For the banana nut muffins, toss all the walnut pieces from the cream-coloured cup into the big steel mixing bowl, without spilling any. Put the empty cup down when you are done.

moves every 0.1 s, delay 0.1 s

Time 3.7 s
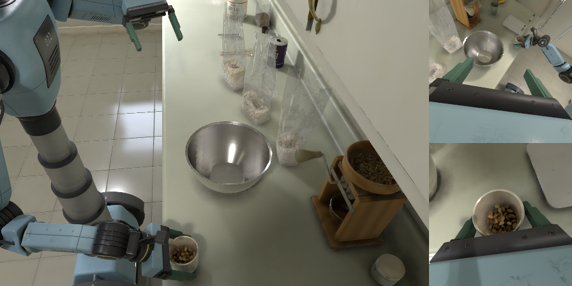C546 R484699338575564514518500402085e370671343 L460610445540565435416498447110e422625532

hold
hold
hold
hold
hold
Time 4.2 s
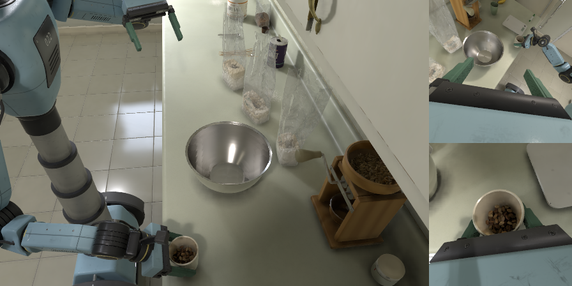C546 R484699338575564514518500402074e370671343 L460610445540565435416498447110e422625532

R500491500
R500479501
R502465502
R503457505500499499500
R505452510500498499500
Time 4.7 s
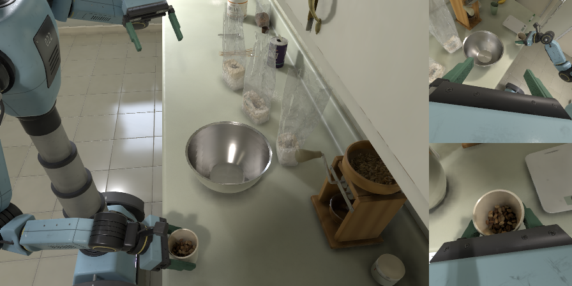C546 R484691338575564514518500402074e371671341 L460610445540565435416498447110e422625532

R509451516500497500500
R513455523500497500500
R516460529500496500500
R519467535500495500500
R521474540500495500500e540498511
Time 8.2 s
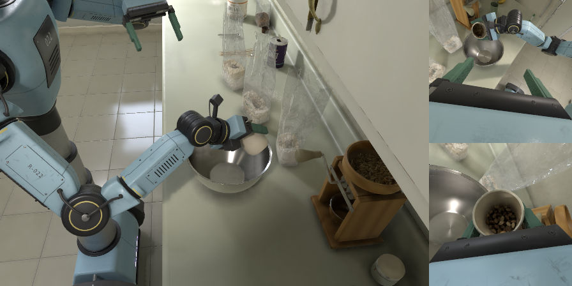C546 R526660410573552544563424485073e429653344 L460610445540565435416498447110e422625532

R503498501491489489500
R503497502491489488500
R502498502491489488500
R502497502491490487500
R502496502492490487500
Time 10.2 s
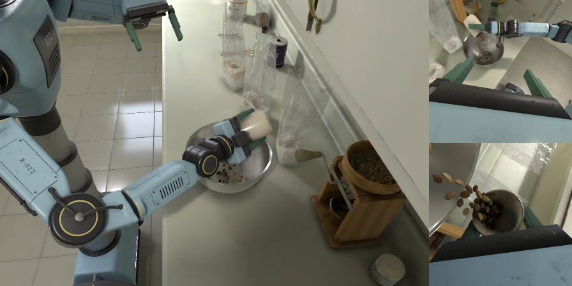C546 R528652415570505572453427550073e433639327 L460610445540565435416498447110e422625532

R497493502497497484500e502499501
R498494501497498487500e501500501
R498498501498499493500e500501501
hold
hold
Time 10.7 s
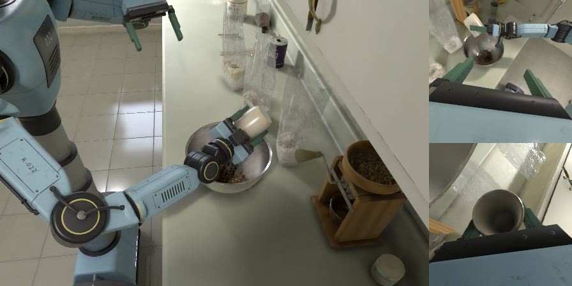C546 R526649416566493575436442551073e433639328 L460610445540565435416498447110e422625532

hold
R500499500
hold
hold
hold
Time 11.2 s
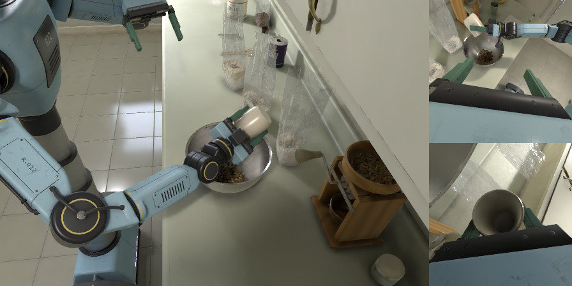C546 R526649416566493575437442551073e433639328 L460610445540565435416498447110e422625532

hold
R499501497502502507500
R497502493503503515500
R494502489505505520500
R493502486507506523500
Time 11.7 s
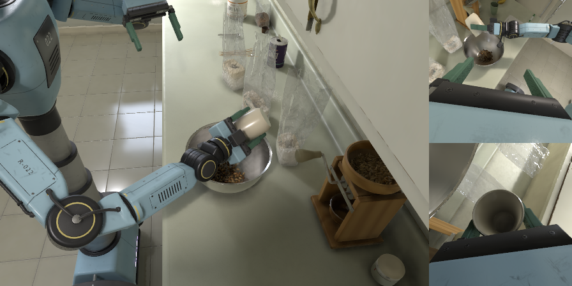C546 R526649413569501572448432551073e432639326 L460610445540565435416498447110e422625532

R491503483508508525500
R490503481509509524500
R489503479510510523500
R488502477510511522500
R487503476511512522500
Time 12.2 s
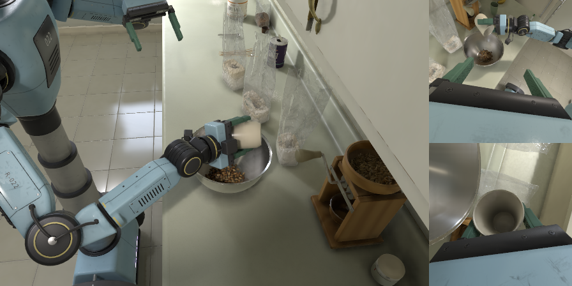C546 R521651404575521563488411544074e421647324 L460610445540565435416498447110e422625532

R486503475512513521500
R486503474512513520500
R485504472513514520500
R484504471513515519500
R483504470514516518500
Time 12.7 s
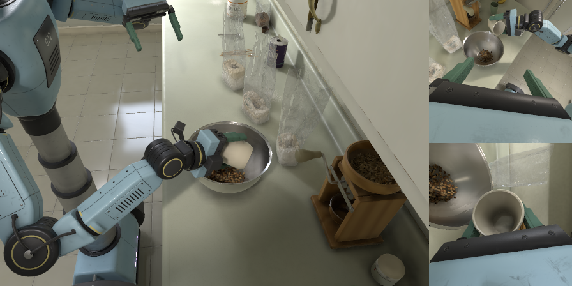C546 R513653390576539551534408520074e412652321 L460610445540565435415498447110e422625532

R483505469514517517500
R483506469514517516500
R483507469515517515500
R483508469515518514500
R483509470515519513500
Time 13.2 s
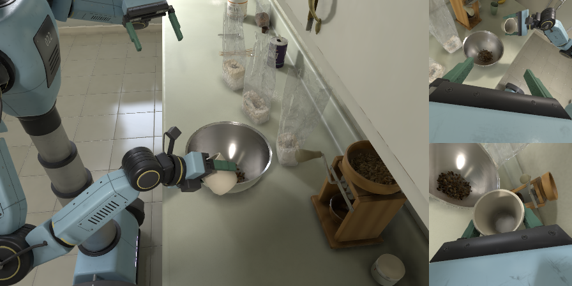C546 R502657371576552538563426477074e400655318 L460610445540565435415498447110e422625532

R483510470516519513500
R484512471516519512500
R484514471516520511500
R485516472516520510500
R486518474517520509500
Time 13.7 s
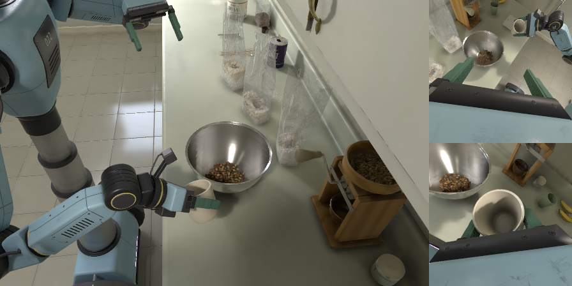C546 R493663354575560527561454435074e387659319 L460610445540565435416498447110e422625532

R487521476517521508500
R488523478517521507500
R489527480517520506500
R490532482516520505500
R493537486513517504500
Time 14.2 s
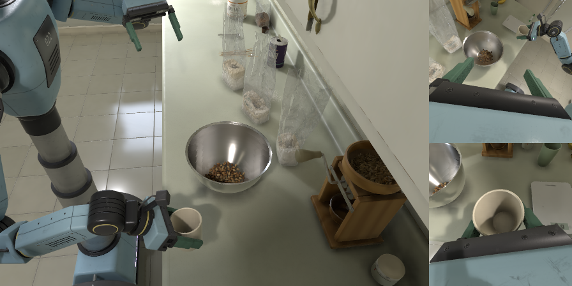C546 R486676342575563518534487407073e376666329 L460610445540565435416498447110e422625532

R494541490510512503500
R497537493506506501500
R498531497
R499523499
R499515500
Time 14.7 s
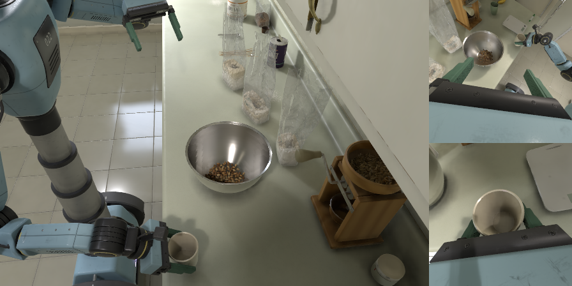C546 R484695338576564515519501402073e369670338 L460610445540565435416498447110e422625532

R500509500
R500506500
R500503501
hold
hold
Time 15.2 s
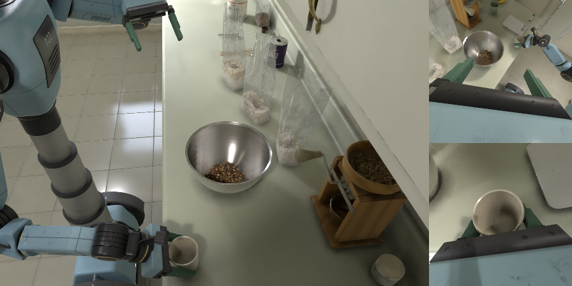C546 R484699338576564515519500402073e369670339 L460610445540565435416498447110e422625532

R500500500500500500500
hold
hold
hold
R500500500500500500537
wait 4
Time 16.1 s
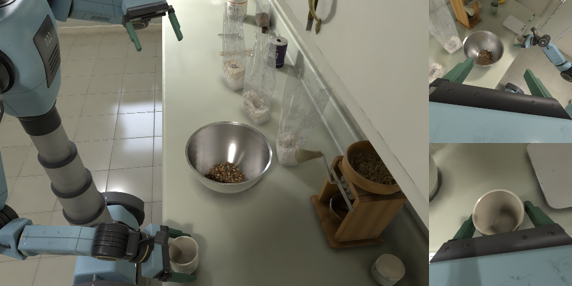C546 R484699338576564515519500402106e369670339 L460610445540565435416498447110e422625532

hold
R496497499
R486489498
R475478496
R468467494
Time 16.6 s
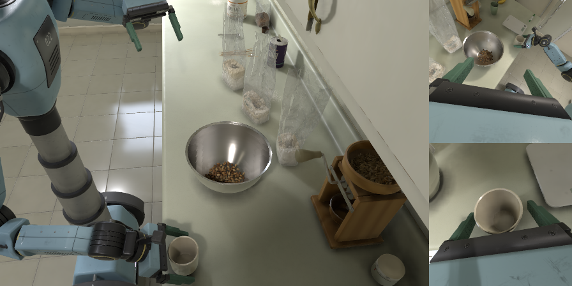C546 R481697337576564515519500402110e366669339 L460610445540565435416498447110e422625532

R466460494
R468457494
R472458495
R478462496
R485472497
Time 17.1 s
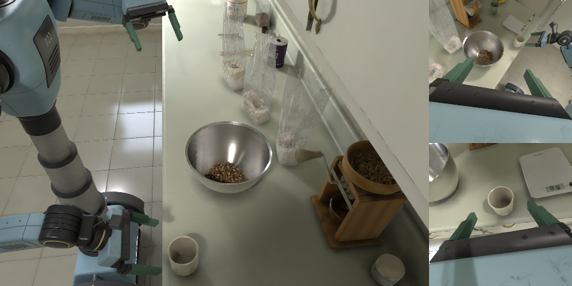C546 R464676334576564514519500402110e352663333 L460610445540565435416498447110e422625532

R493486499
hold
hold
hold
hold
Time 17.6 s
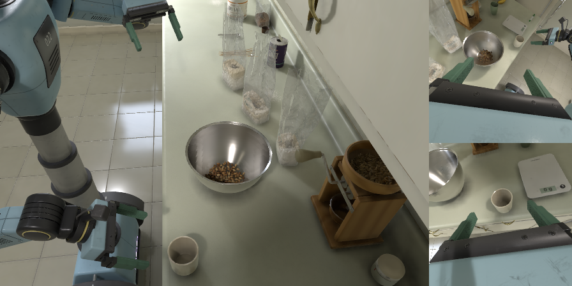C546 R460668333576564514519500402110e349660331 L460610445540565435416498447110e422625532

hold
hold
hold
hold
hold
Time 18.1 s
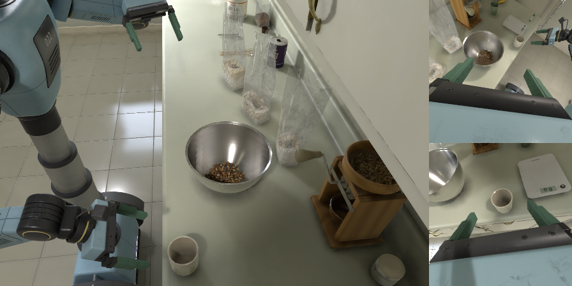C546 R460668333576564515519500402110e350660331 L460610445540565435416498447110e422625532

done
